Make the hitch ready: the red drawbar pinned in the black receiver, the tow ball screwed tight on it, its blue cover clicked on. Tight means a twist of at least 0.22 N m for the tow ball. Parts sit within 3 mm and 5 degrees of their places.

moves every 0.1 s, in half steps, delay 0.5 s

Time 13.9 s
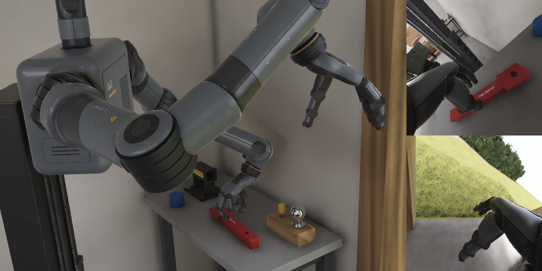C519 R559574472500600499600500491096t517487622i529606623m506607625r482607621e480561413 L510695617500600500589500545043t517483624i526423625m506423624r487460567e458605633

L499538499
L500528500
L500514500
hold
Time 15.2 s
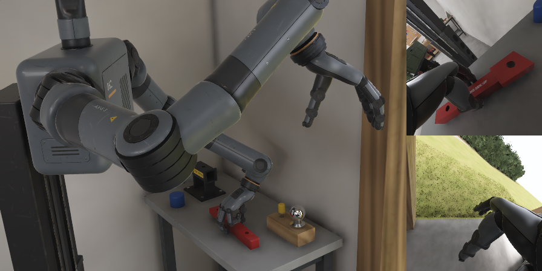C519 R559574472500600499600500491096t517487622i529606623m506607625r482607621e480561413 L509708616500600500589500545037t517480624i526427625m506427624r487460567e461610627

Li500505500m500505500
Lt501490499i500503499m500503499r500500499
Lt502473493i499511496m500510495r500500497
Lt504458484i499518492m500517491
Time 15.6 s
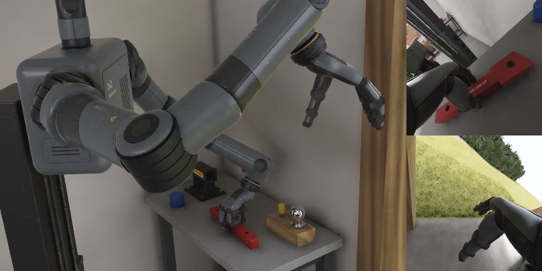C519 R559574472500600499600500491096t517487622i529606623m506607625r482607621e480561413 L509708616500600500589500545032t517481624i525432625m506432624r487460567e461610627

L500498500t505456481i498521491m500520490r500500497
L500484500500496500500t505456481i498523491m500521490r500500497
L500472500500490500500r500500497
L500464500500478500500t506457481m500522489r500500497
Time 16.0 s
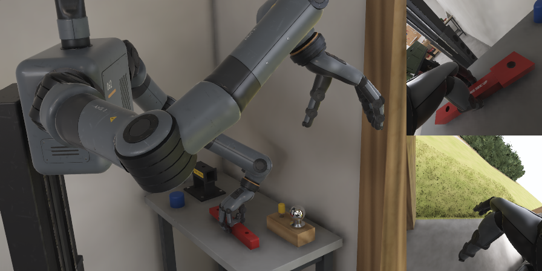C519 R559574472500600499600500491096t517487622i529606623m506607625r482607621e480561413 L509708616500600500589500545029t517481624i525436625m506435625r487460567e461610627

L499462499500468500500r500500497
L499456499500464500500
L499458499501462499500r500499497
L499464499500462497500
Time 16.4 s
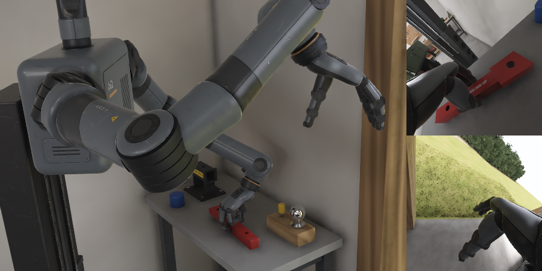C519 R559574473500600499600500491096t517487622i529606623m506607625r482607621e480561413 L509707616500600500588500547025t516477623i525435624m506435625r487460562e461610628

L496470499499462499500
L494470500500462500500t507457481r500499499
L489472497500462500500
L484474496499462499500
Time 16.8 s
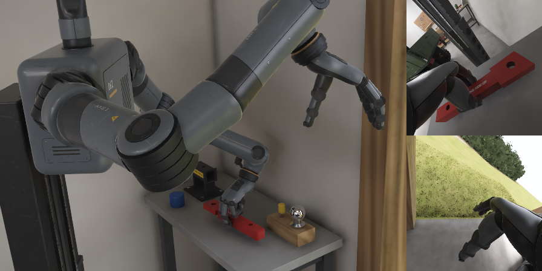C519 R559574473500600499600500491096t517487622i529606623m506607625r482607621e480561413 L509700616499600500575500566025t516477623i525436625m506435625r487460559e456608631

L480476495499464499500
L477480497500464500500
L477482497500462500500
L477486497500462497500
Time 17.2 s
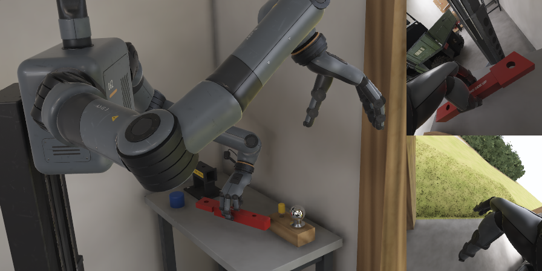C519 R559574473500600499600500491096t517487622i529606623m506607625r482607621e480561413 L508696616499600501553500585025t516477623i525436625m506435625r487458557e449606635

L477488497500464497500
L476488496500464500500
L476488499500462500500
L477488503501462499500
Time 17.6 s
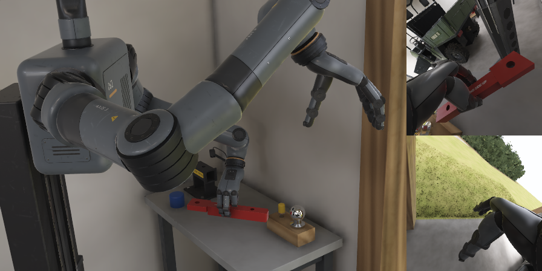C519 R559574473500600499600500491096t517487622i529606623m506607625r482607621e480561413 L504693616499600500527500596025t516477623i525436625m506435625r487458557e439604637

L482488510501464499500
L492488514499464499500
L500488517499462499500
L507488518501462499500
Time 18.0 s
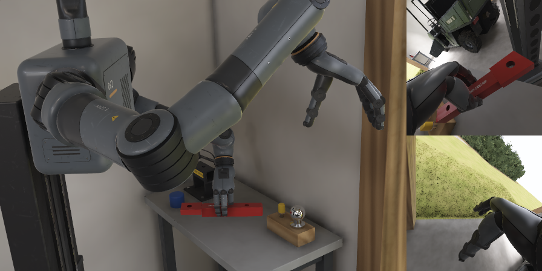C519 R559574473500600499600500491096t517487622i529606623m506607625r482607621e480561413 L500692616499600500499500600025t516477623i525436625m506435625r487458557e428602638

L510490518501462499500
L513490515501464499500
L513488515500464500500
L513488515501462499500
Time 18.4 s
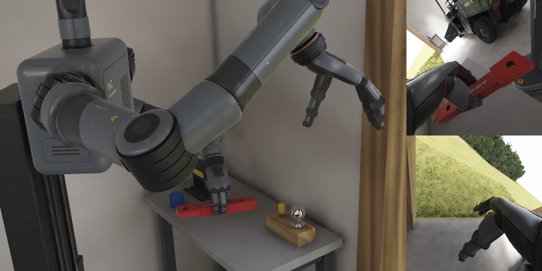C519 R559574473500600499600500491096t517487622i529606623m506607625r482607621e480561413 L497691618499600499471501596025t516477623i525436625m506435625r487458557e418600637

L511490514501462499500
L514490514501464499500
L514488514501464499500
L514488514501462499500
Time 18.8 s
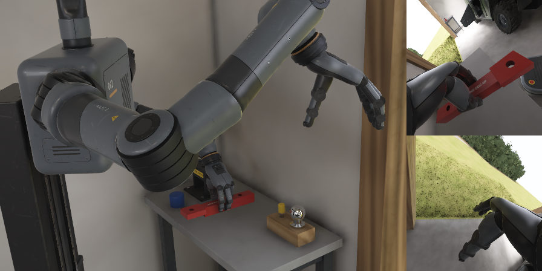C519 R559574473500600499600500491096t517487622i529606623m506607625r482607621e480561413 L500691623500600500446500584025t516477623i525436625m506435625r487458557e413601634

L514488514501462499500
L513488513501464499500
L513490513500464500500t508457481m500523488r500499500
L514490514500462500500
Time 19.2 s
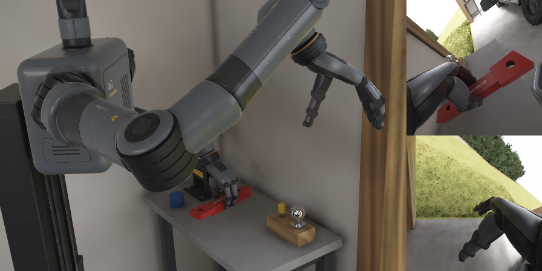C519 R559574473500600499600500491096t517487622i529606623m506607625r482607621e480561413 L503691626500600500427500568025t516477623i525436625m506435625r487458557e409602632

L516488515501462499500
L514488514503462500500
L513488513503462500500
L511490514501464499500
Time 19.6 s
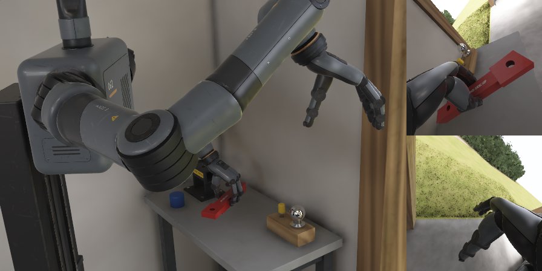C519 R559574473500600499600500491096t517487622i529606623m506607625r482607621e480561413 L506691629500600500411500545025t516477623i525436625m506435625r487458557e406605628

L513488515501464499500
L510488515501462501500t503456481m500520489
L510488515501462501500
L507490518503462500500
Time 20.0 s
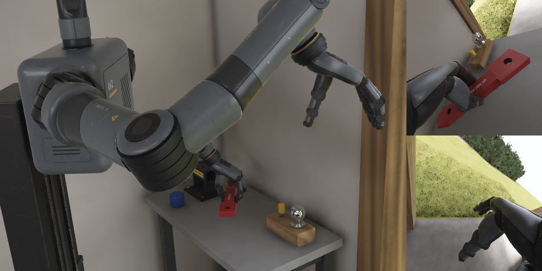C519 R559574473500600499600500491096t517487622i529606623m506607625r482607621e480561413 L510691633499600499401499515025t519478624i525435625m506437625r486457557e405611620

L506488520501464499500
L499488530500464500500
L493488538503464500500e518516473
L488490535503470500500e510506490
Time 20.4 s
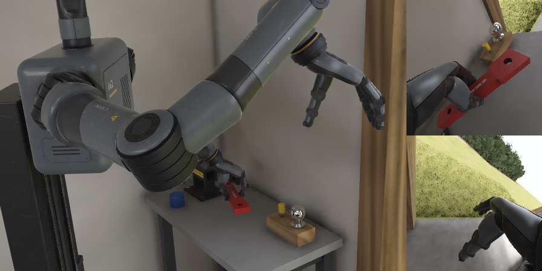C519 R559574473500600499600500491096t517487622i529606623m506607625r482607621e480561413 L513691637499600499401499486025t519478624i525435625m506436625r486457557e407619609

L486490528501476501500e504502496
L490488516500486500500e503502497
Le501500499
hold
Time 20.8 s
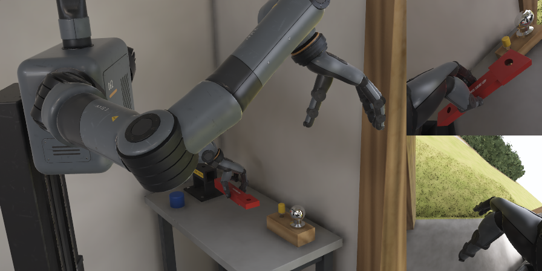C519 R559574473500600499600500491096t517487622i529606623m506607625r482607621e480561413 L513690643500600499409499459025t518478624i525436625m506436625r486457557e411625599

hold
hold
hold
hold
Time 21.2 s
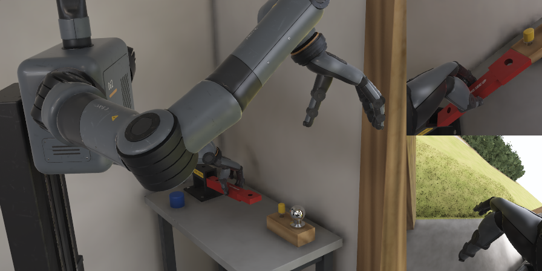C519 R559574473500600499600500491096t517487622i529606623m506607625r482607621e480561413 L511691649500600499416499446025t518478624i525436625m506436625r486457557e412626597

hold
L497486497
hold
L497486497501500501500
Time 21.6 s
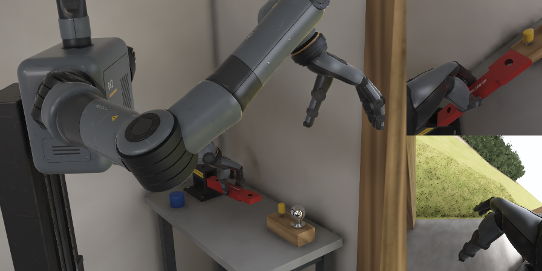C519 R559574473500600499600500491096t517487622i529606623m506607625r482607621e480561413 L512691649500600499416499446025t518478624i525436625m506436625r486457557e412626597

L497488497
Lt503457481m500521489
hold
L500488500503502500500
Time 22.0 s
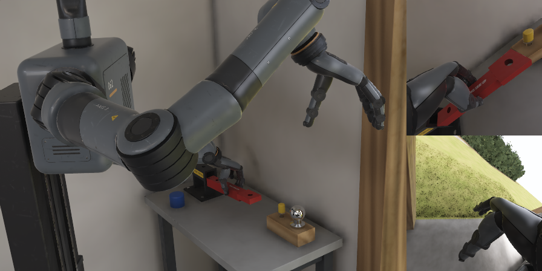C519 R559574473500600499600500491096t517487622i529606623m506607625r482607621e480561413 L511690649500600499416500446025t518478624i525436625m506436625r486457557e412626597

L503488503504504501500
L506488506504506504500
L507488507506506506500
L502486510504504504500
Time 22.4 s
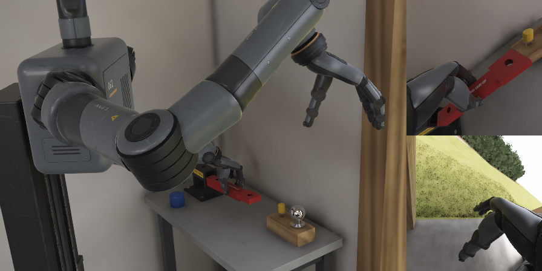C519 R559574473500600499600500491096t517487622i529606623m506607625r482607621e480561413 L511690649499600500416499446025t517478624i525436625m506436625r486457557e412626597

L493486516
L485488519
L483490517
L479490524
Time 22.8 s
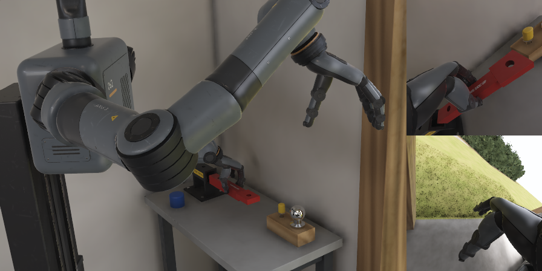C519 R559574473500600499600500491096t517487622i529606623m506607625r482607621e480561413 L512690650498600502414499449025t516478624i525436625m506436625r486457557e413626598

L472490540t506456480m500521489
R494496506 L461490557
R494496511 L453494565
L450494568
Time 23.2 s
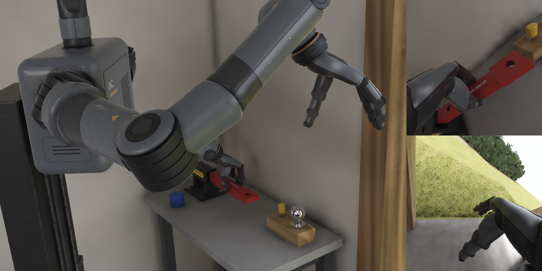C519 R559574473500600499600500491096t517487622i529606623m506607625r482607621e480561412 L512690653496600503413498450025t516478624i525436625m506436625r486457557e413625601

L453492565
L464512543t503479489i499516494m500509497
R499500493 L480512528
R503502489 L493504516t498511507i500496503m500492508r500503510
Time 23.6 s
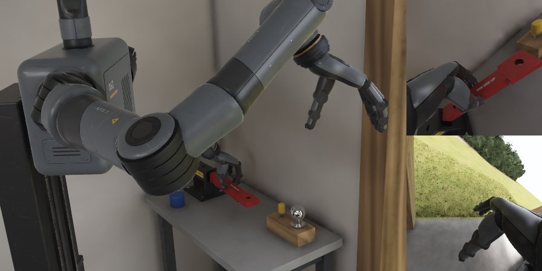C519 R560575471500600500600500491096t517487622i529606623m506607625r482607621e480561412 L510689656497600503413499451025t520478624i525436625m506436625r486457557e412623604

R503502489 Lt499509506i500499502m500494507
Lt499506505i500501501m500496505
Lt499500502i500504500
R497496506 Lt500497501i500504500
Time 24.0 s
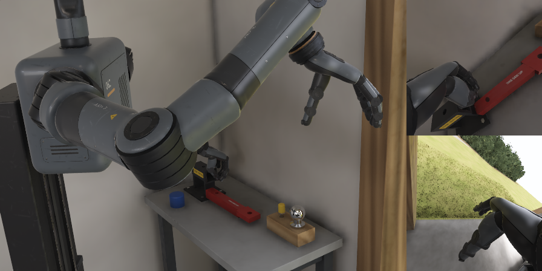C519 R558574474501600499600499492096t517487622i529606623m506607625r482607621e481561413 L499689671497600503413499450000t518453617i524446622m506453617r486457557e408619609

R500498506 L497500500t501490497i500504499m500505498
L497500500t503474488i499513494m500513493r500500497
Lt506463479i498520490m500518489
Lt504472485i499516493m500512492r500500497
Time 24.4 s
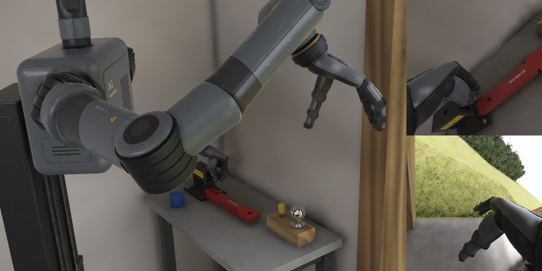C519 R559574472500600500600500491096t517487622i529606623m506607625r482607621e480561412 L500689672496600504413499450000t517462623i524445624m506448624r487460566e408619611

Lt503481491i499511496m500507496r500500497
Lt502488494i499507497m500504498
L506500489499498499500t501494496i500503498m500499499r500500499
L515500470499494499500t500510500i501488501m500486502r500500502
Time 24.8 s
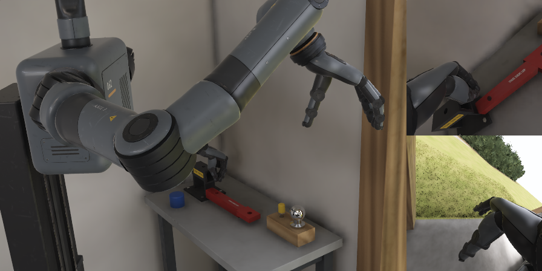C519 R559574472500600499600500491096t517487622i529606623m506607625r482607621e480561412 L499689672496600504413498450000t517456622i524448624m506452623r487460565e408619611

L525500452497490497500t499525501i502479501m500473503r500500505
L532502436496488496500t499528502i502476501m500477502
L533504432497490494500i501485500m500484500
L529510439499492496500e512518459
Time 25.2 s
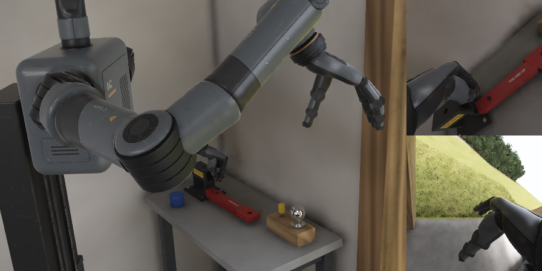C519 R559574472500600499600500491096t517487622i529606623m506607625r482607621e480561412 L499689672496600504413499450000t517456622i524447625m506452623r487460562e408619611

L524516456499496499500t500502500e506506486
L514522472e504502499
L507518487i500501499
hold
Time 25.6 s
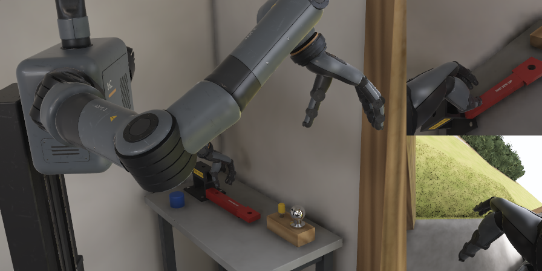C519 R559574472500600499600500491096t517487622i529606623m506607625r482607621e480561412 L505690660499600501417499444037t516479623i526425626m506427625r487460566e410623603

Lt501499500m500501499
hold
hold
hold
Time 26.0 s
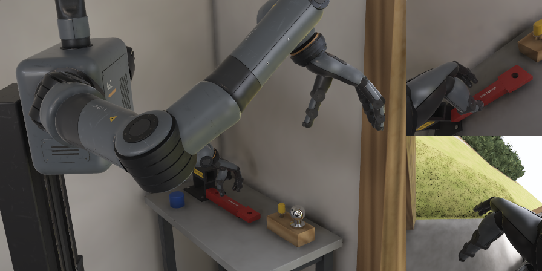C519 R559574472500600499600500491096t517487622i529606623m506607625r482607621e480561412 L509693652500600500419500442045t516484623i526422625m506423625r487460566e412625598

hold
hold
hold
L501502501
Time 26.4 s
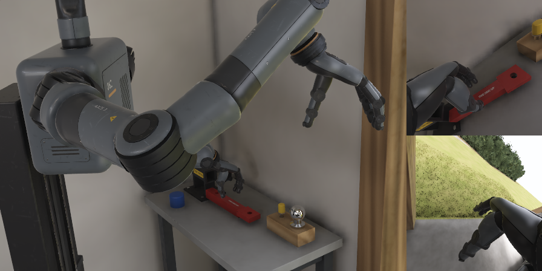C519 R559574472500600499600500491096t517487622i529606623m506607625r482607621e480561412 L509694651500600500419500442043t516483623i526423624m506424624r487460566e412626598

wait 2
L499518501
L500536503
L501546501
L500546500
